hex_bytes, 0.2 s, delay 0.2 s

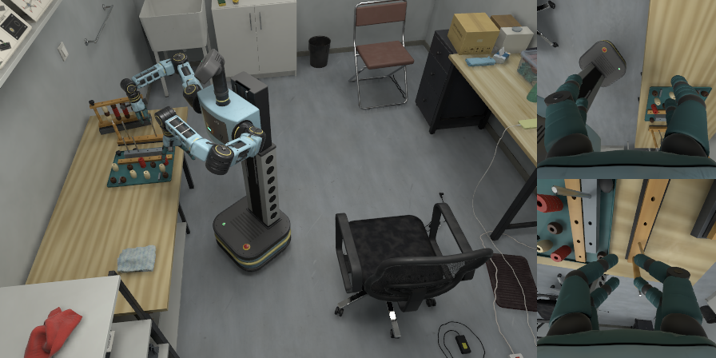R -770 1287 1680, 9 100 3, -30 0 95, 20, tips 19 -18 131, 19 18 131, -19 18 131, -19 -18 131. L -465 1135 1203, 0 100 0, -100 0 -8, 112, tips 19 66 131, 19 -66 131, -19 -66 131, -19 66 131. Base. Camera 2262, -4 74 68, 100 5 0

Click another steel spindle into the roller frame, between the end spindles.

95571B7FA7CD806652D18800800800800800800800800800800800800800800800800800800000800800800800800800800800800800800800800800800
